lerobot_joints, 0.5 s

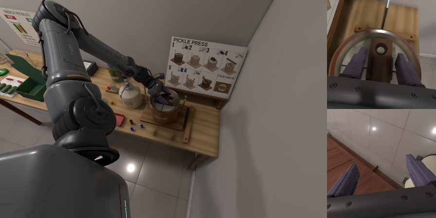R joints 1 34 -69 86 -70 -34 -139, -32 -165 658, -63 10 -77, 76 -8 -64, 94. L joints 40 112 -93 111 3 23 -115, 321 533 976, 60 -37 -70, -53 -85 0, 59. Torso joints 571. Base. Head 75 57. Camera 178 67 1611, 14 52 -84, 97 -25 0
{"right_j1.pos": 0.6, "right_j2.pos": 34.4, "right_j3.pos": -68.8, "right_j4.pos": 86.2, "right_j5.pos": -70.2, "right_j6.pos": -33.8, "right_j7.pos": -139.1, "right_grip.pos": 100, "left_j1.pos": 40.1, "left_j2.pos": 112.3, "left_j3.pos": -93.2, "left_j4.pos": 111.0, "left_j5.pos": 3.0, "left_j6.pos": 23.3, "left_j7.pos": -114.9, "left_grip.pos": 62, "t1.pos": 570.7, "forward.pos": 0.0, "left.pos": 0.0, "turn_left.pos": 0.0, "pan.pos": 75.4, "tilt.pos": 57.2}

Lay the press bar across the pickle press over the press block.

{"right_j1.pos": 0.6, "right_j2.pos": 34.4, "right_j3.pos": -68.8, "right_j4.pos": 86.2, "right_j5.pos": -70.2, "right_j6.pos": -33.8, "right_j7.pos": -139.1, "right_grip.pos": 100, "left_j1.pos": 39.9, "left_j2.pos": 117.1, "left_j3.pos": -90.0, "left_j4.pos": 113.9, "left_j5.pos": 0.7, "left_j6.pos": 25.1, "left_j7.pos": -113.6, "left_grip.pos": 62, "t1.pos": 570.7, "forward.pos": 0.0, "left.pos": 0.1, "turn_left.pos": 0.0, "pan.pos": 75.2, "tilt.pos": 57.2}
